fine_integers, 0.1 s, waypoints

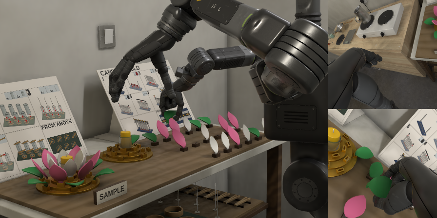R 505 -223 122, 2 1 -100, 99 -13 2, 14, tips 15 27 124, 16 68 125, 7 44 65, -10 42 58, -22 41 52. L 242 424 317, 0 0 -100, -87 -50 0, 96, tips 15 12 123, 21 -106 124, 4 -106 125, -13 -107 122, -28 -104 102. Base. Camera -321 1409 504, 46 -87 -19, -89 -46 -3
50493,-22306,12217,23549,20644,360,1436,1546,2704,12353,1566,6846,12462,664,4434,6484,-962,4174,5787,-2153,4145,5206,24244,42352,31666,-27165,15730,-2,9600,1508,1198,12309,2108,-10566,12423,400,-10620,12529,-1252,-10689,12155,-2812,-10439,10221,0,0,0

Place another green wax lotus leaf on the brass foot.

52418,-17380,11902,27138,15190,308,0,1516,3295,12258,1538,6412,12391,665,4443,6485,-982,4021,5919,-2086,4073,5261,24292,42405,31627,-27120,15838,23,9600,1508,1198,12309,2108,-10566,12423,400,-10620,12529,-1252,-10689,12155,-2812,-10439,10221,-1,1,0
